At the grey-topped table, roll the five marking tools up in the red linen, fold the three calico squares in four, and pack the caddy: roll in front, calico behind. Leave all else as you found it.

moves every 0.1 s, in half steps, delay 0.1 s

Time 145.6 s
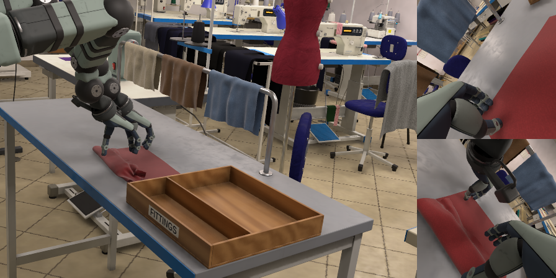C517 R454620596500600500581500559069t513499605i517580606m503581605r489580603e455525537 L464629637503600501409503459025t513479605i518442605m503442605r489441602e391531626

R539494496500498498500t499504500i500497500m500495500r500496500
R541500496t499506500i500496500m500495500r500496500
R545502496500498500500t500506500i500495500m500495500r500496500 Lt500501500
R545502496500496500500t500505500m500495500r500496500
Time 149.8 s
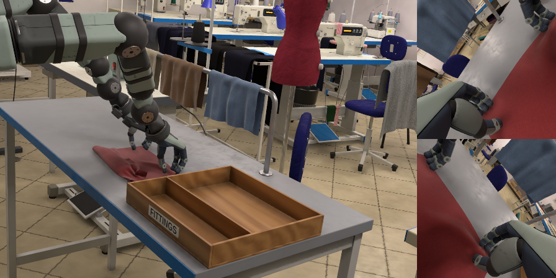C517 R488631594501600501578498563017t513526603i518554605m503556605r489552602e464535527 L464629637501600500409501459021t512477604i518444605m504443605r489445602e391531626

R495508493t500498501r500503500 L494508497m500504499r500504500
R495508493t500501500i500499500r500499500 Li500505499
R493508493t500505499i500496499m500499500r500496500 L492506497t500496499i500503500m500502500r500502500
Rt501510497i500493498m500497499r500496500 Lm500502501r500502500
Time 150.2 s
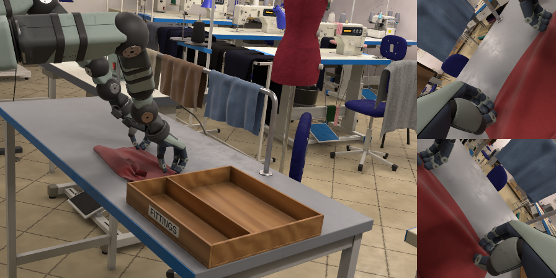C517 R488631594501600501578498563014t513528603i518554605m503555605r489553602e464534527 L464630637501600500409501459003t514465601i518451603m504447603r489449602e391531626

R500498500500500500500t501510497i500493498r500497500 L500498500500500500500t499510504i500496502m500499502r500498500
Rr500498500 Lt499506502i500496501m500498501r500500499
Rt500504499i500497500m500498500r500498500 Lt500499500i500501500m500499500r500502500
Lt501489496i500506498m500502499r500504500
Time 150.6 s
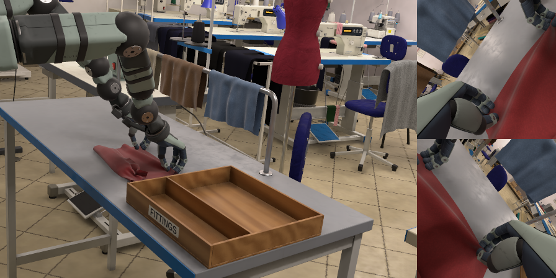C517 R488631594501600501578498563001t514536601i518548603m503552604r489550602e464534527 L464629637501600500409501459008t513469603i518449604m504448604r489449602e391531626

Rt500503499i500497499m500498500r500498500 Lt501490497
Rt500501500i500498499r500498500 L496500498t499509503i500495502m500499502r500496500
Rt500499501i500499500r500498500 Li500493502m500497502
Rt500497502i500500501m500501501 Lr500495500
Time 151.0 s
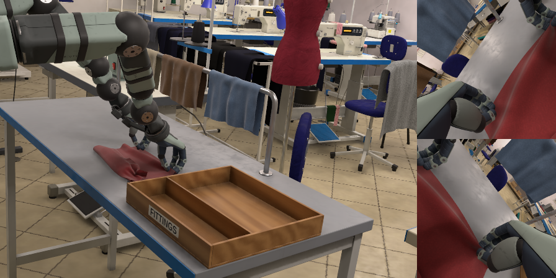C517 R488631594501600501578498563000t513536601i518548604m503551604r489548602e464534527 L464629637501600500409501459007t513469604i518450605m504449605r489448602e391530626

Ri500501501 Lt500506501i500495501
Rt500498501m500500501r500499500 Lt500505501m500497501
Ri499500500r500498500 Lt500505501
Rt500498500 Lt500505501m499497501
Rt500498501r500499500 L496500500t501507500i500497500m499496500r500498500
Rt500497501i500501501r500502500 L494494497t501507500m499496500
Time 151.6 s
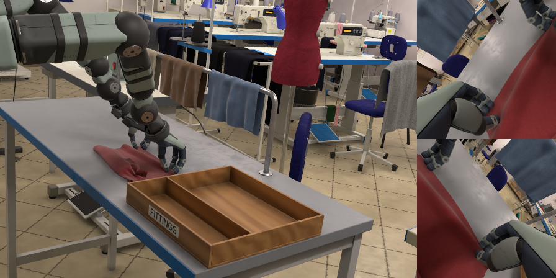C517 R488631594501600501578498563004t513533603i517548604m503551605r489546602e464534527 L464629637501600500409501459014t512473604i518446605m503447605r489446602e391530626

R498500500t499496501i501502501r500504500 L492490497t501507500m500496501r500498500
Rt500503500i500499500m500499500r500500499 L490488495500500502500t500504500i500498500m500497500r500497500
Rt501509497i500496498m500497499r500498500 L489492493i500497500r500496500
R498502498t501513495i500493497m500496498 L489498493i500497500m500498499r500496500
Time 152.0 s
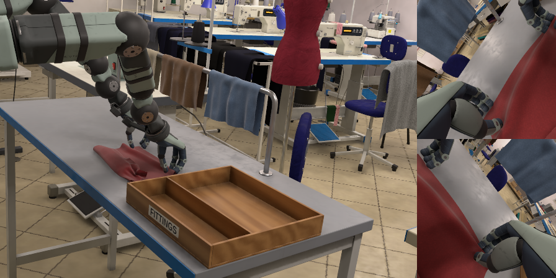C517 R488631594501600501578498563005t513532604i517548605m503550605r489547602e464534527 L462627636500600500409500459025t513481604i518443605m503442606r489443602e390528626

Rt501511496m500496499r500497500 L488504495500500502500
Rt501508497 L492506495
Rr500499500 L496506496
hold
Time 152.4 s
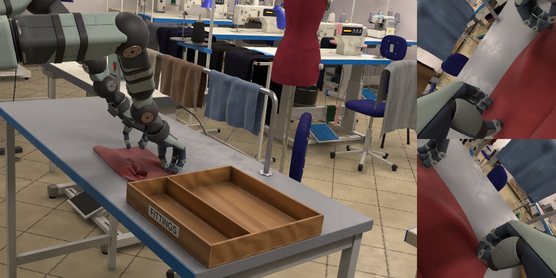C517 R488632594501600501578498563000t513536602i518546604m503547604r489544602e464534527 L461628635499600499409499459028t513481604i518441605m503440605r489440602e390528626

Rt501508497 L498500500
hold
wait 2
Ri499494498r500499500 L498502500
L498506500
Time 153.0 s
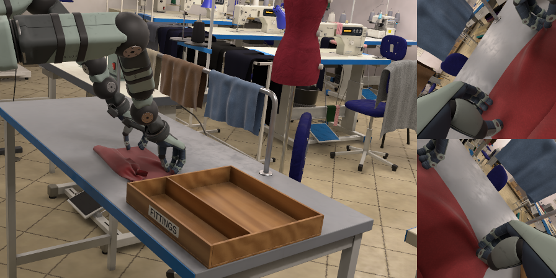C517 R488632594501600501578498563000t513537602i518547604m503547604r489544602e464534527 L461629635499600499409499459028t513481604i518441605m503440605r489440602e390529626

L498506498
L498508498m501500501
hold
Li500498501
Lm500499501
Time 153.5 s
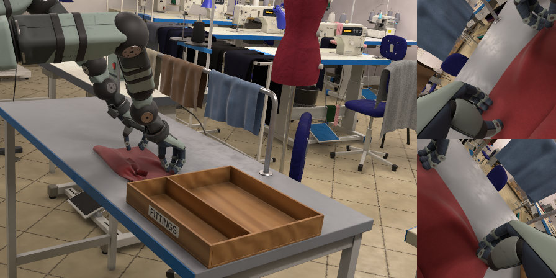C517 R488632594501600501578498563000t513536603i517547604m503547604r489543602e464534527 L461629636500600500409500459027t513481604i517441605m504441605r489440602e391529626

Lm500498501
Lt499499500i500497500
hold
Li500496500m500497501
L496506498i500497501
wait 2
L500500502500500500500m500497501
L502500502i500499500m500499501r500501500
L506500505t500499500i500501500
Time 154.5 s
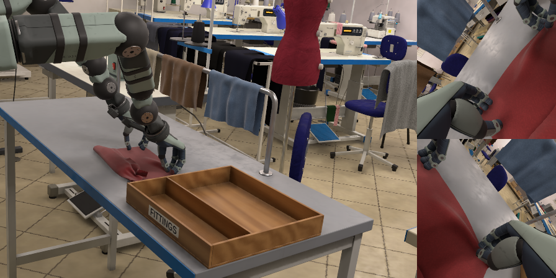C517 R488632594501600501578498563000t513536603i517547604m503547604r489543602e464534527 L462629636500600500409500459028t512481604i517439606m504440605r489440602e391529626

L508500505i500502500m500502500
L506504505t501496499i500503499r500504500
L504506502502500500500t501500500i500501500r500501500
L502506502
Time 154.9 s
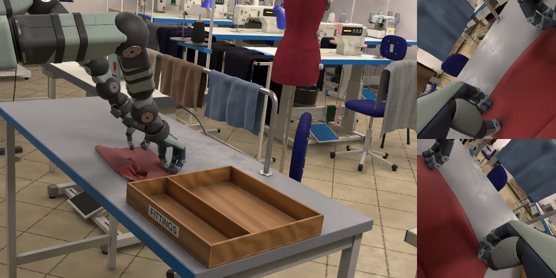C517 R488632594501600501578498563000t513536603i517547604m503547604r489543602e464534527 L463629637500600500409500459023t513478604i517443605m504443605r489443602e391530625

L500504500500500500500r500498500
Lm499498501
hold
Lt500501501i501497501
L496506500m500497501
hold
L496508500i500497500
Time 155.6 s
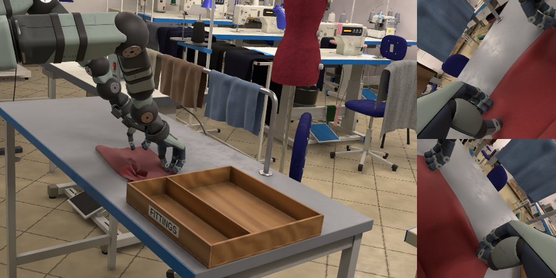C517 R488632594501600501578498563000t513536603i517547604m503547604r489543602e464534527 L464629637501600500409501459025t513479605i518442605m503442605r489441602e391530625

L496510500
Lt499501500
Lm500497500
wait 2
Lt499502500
Lm500499501
Li500499501
Lm500500501
Li500499500
Li500499500
hold
Lt500498500i500501500m500501500r500503500
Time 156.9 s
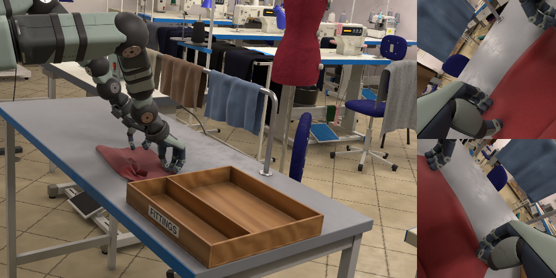C517 R488632594501600501578498563000t513536603i517547604m503547604r489543602e464534527 L464629637501600501409501459026t512480605i518442605m503441605r489441602e392531625

Lt501491498i500505499m500503499r500506500
L492510497t501484496i500509498m500504499
L492510497t502483495i500509498m500505499r500504500
Li499507498r500502500
L492508497t501493498i499504499m500503500r500503500
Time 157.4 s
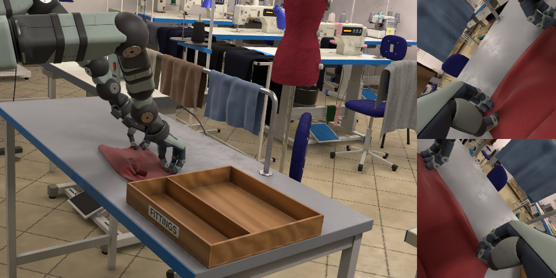C517 R488632594501600501578498563000t513536603i517547604m503547604r489543602e464534527 L464629637501600501409501459005t514466601i518450603m503446603r489447602e392531625

L490508497i500503499m500502500
L490510497r500503500
Lt500497500i500503500m500501501
L492510497t500497499m500501501r500502500
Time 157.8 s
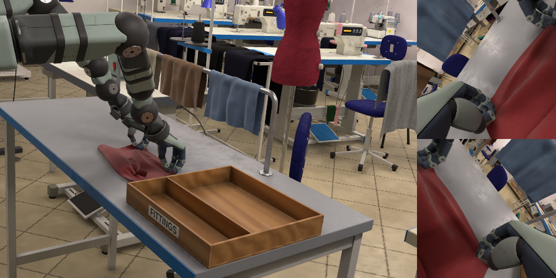C517 R488632594501600501578498563000t513536603i517547604m503547604r489543602e464534527 L463630637501600501409501459000t514462600i517453602m503450603r489450602e391531625

L490510495t500496499i500503500m500501501r500502500
L490512495t500496499i500504500m500502501r500503500
L490512497i500504499
L490512497t500495498i500505499
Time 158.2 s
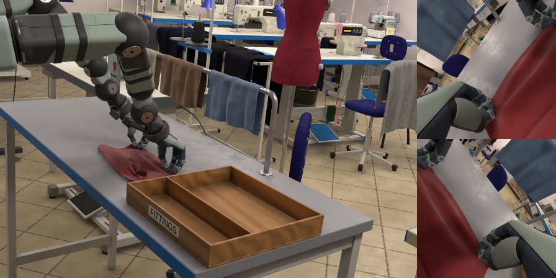C517 R488632594501600501578498563000t513536603i517547604m503547604r489543602e464534527 L463630637502600501409502459000t514462601i517454603m503452603r489453602e391530626

L488512495t501494498i500505499m500502500r500502500
hold
L490512497t501494498i499505499
L490512497t501494498i499506498m500501500r500501500
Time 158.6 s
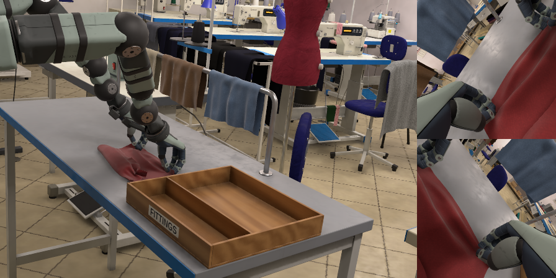C517 R488632594501600501578498563000t513536603i517547604m503547604r489543602e464534527 L462629636502600501409502459000t513461601i518454604m503454603r489455602e391530626

L488512497t501493497r500501500
Lm500501500
L490512497i500507498r500501500
hold
L492512497r500501500
Lm500501500
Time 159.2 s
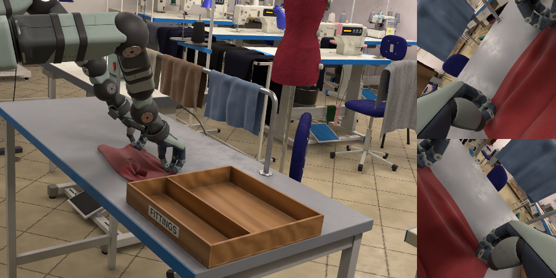C517 R488632594501600501578498563000t513536603i517547604m503547604r489543602e464534527 L462629636502600501409502459000t513461601i518455604m503455604r489457602e391530626

Lt501493497
hold
Lr500501500
R498498500 L492510497m500501499
R498496500 L490508497
R496492498i500494498 L490502495
R496486498 L490496495
R494482495 L490488495
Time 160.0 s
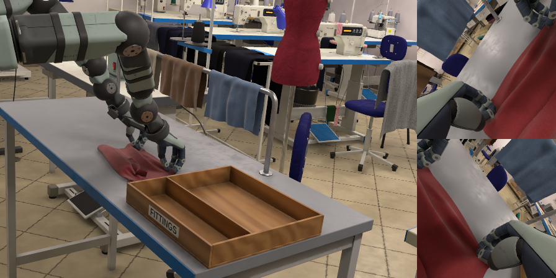C517 R488630593501600501578498563000t513536603i518547604m503547604r489543602e464533526 L461629636500600500409500459000t513461601i518454604m503455603r489457602e391529626

R490480495 L490478495
R489478493m500498499 L489476493
R487478491t501508497 L489478491
R487478489 L489480491t500506503i500501501m500499502r500504500
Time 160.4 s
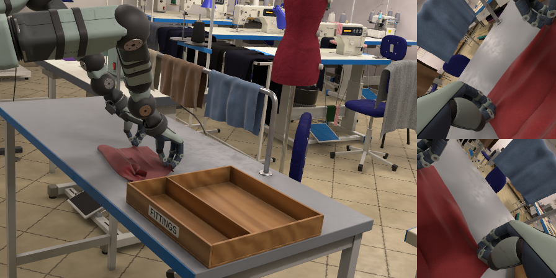C517 R486626592501600501578498563000t513537603i518546604m503546604r489543602e464529525 L459625634500600500409500459000t513461601i518454604m503455603r489457602e389524626

R487480491 L489480493t500504503i500503501m500501502
R490486495 L492486495t500503503m500502502r500504500
R494496497 Lt500499501i500504499m500504500r500498500
Lt500497499i500505498m500501499
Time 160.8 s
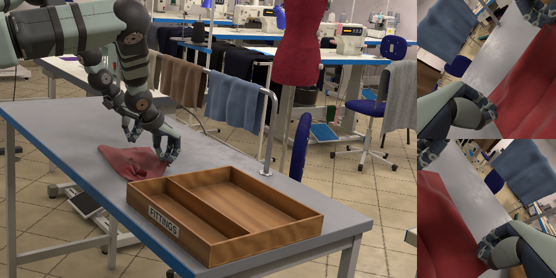C517 R484623591501600501578498563000t513537603i518547604m503546604r489543602e464527523 L458622633500600500409500459000t512465604i518456606m503457605r489461602e388522626

R498498500 Lt501490496i499508497m500503498
Lt501494498i499505499m500501500
L498498500t501497499i500504499
R496498498 L500496500500502500500t501500500i500501499m500499500r500498500
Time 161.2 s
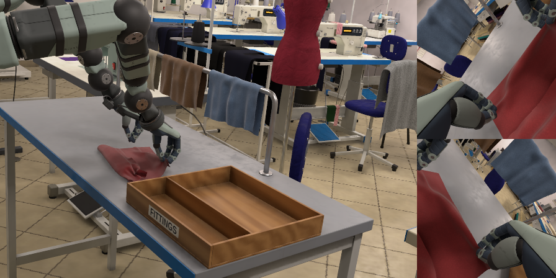C517 R484623591501600501578498563000t513537603i518547604m503546604r489543602e464527523 L458622634500600500409500459000t512464604i518457606m503458605r489458602e388522626

R496496498500500498500 L504494502500506500500t501502500i500498499m500497500r500496500
R496492498502500498500 L505492507500508500500t501506500i500493500m500493500r500492500
R494490497502500498500 L507492507500510500500t500503500i500497500m500497500r500496500
R494490495502500498500 L509490507500510500500t500505500i500495500m500495500r500495500
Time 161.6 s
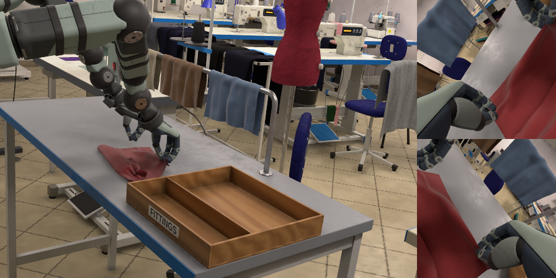C517 R483622591502600502578497563000t513537603i518547604m503546604r489543602e464526523 L460621635500600500407500464003t513468604i518453605m503453605r489452602e388521627

R494492495 L508492505500510500500r500498500
R494492495502500498500 L509492507500510498500t500506500i500494500m500494500r500495500
R492490497502500496500 L509492507500510500500t500503500i500497500m500497500r500498500
R490486495502500496500 L510492505500512500500t500505500i500495500m500495500r500495500
